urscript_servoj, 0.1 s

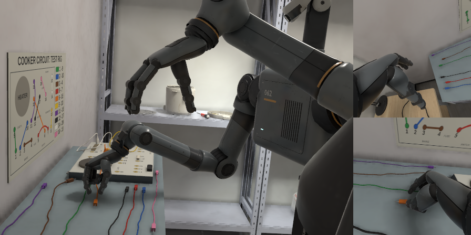R joints 7 13 -2 109 14 -75 52, 591 -254 37, 15 49 -86, 84 -52 -15, 7, tips 16 30 123, 25 63 125, 6 44 75, -13 40 66. L joints 63 71 -31 124 71 -97 60, 547 183 372, 0 0 -100, -100 0 0, 96, tips 17 13 122, 29 -106 123, 6 -107 125, -18 -107 121. Torso joints 690. Base. Camera 769 811 468, -37 -91 -17, -93 36 8
servoj([0.1176, 0.2224, -0.0286, 1.8984, 0.2386, -1.3065, 0.9062]) # right
rq_move(238) # right
set_thumb([0.016, 0.030, 0.123]) # right
set_index([0.025, 0.063, 0.125]) # right
set_middle([0.006, 0.044, 0.075]) # right
set_ring([-0.013, 0.040, 0.066]) # right
servoj([1.1071, 1.2325, -0.5399, 2.1709, 1.2410, -1.6931, 1.0509]) # left
rq_move(0) # left
set_thumb([0.017, 0.013, 0.122]) # left
set_index([0.029, -0.106, 0.123]) # left
set_middle([0.006, -0.107, 0.125]) # left
set_ring([-0.018, -0.107, 0.121]) # left
set_torso([0.690])
set_base([0.000, 0.000, 0.0000])

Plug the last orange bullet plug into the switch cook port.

servoj([0.1164, 0.2193, -0.0298, 1.8928, 0.2363, -1.2981, 0.9054]) # right
rq_move(237) # right
set_index([0.025, 0.062, 0.125]) # right
set_ring([-0.013, 0.041, 0.066]) # right
set_base([0.000, 0.000, -0.0002])
